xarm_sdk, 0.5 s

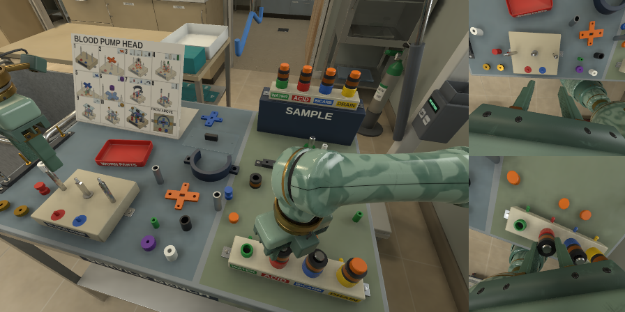R 336 -67 940, 1 1 -100, 45 -89 0, 31. L 399 366 1082, 0 0 -100, -35 -94 0, 47. Base. Head 5 45. Camera 152 7 1365, 70 6 -71, 9 -100 0
right.set_servo_cartesian([336.0, -67.4, 940.5, -179.7, -0.5, 26.7])
right.set_gripper_position(239)
left.set_servo_cartesian([398.8, 365.9, 1082.3, 179.8, 0.1, -20.2])
left.set_gripper_position(363)
base.move(0.0, 0.0, 0.0)
head.move(5.0, 45.0)

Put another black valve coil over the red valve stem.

right.set_servo_cartesian([336.2, -67.4, 934.6, -179.7, -0.6, 26.7])
right.set_gripper_position(160)
left.set_servo_cartesian([398.7, 365.7, 1082.4, 179.8, 0.1, -20.2])
base.move(0.0, -0.1, 0.0)
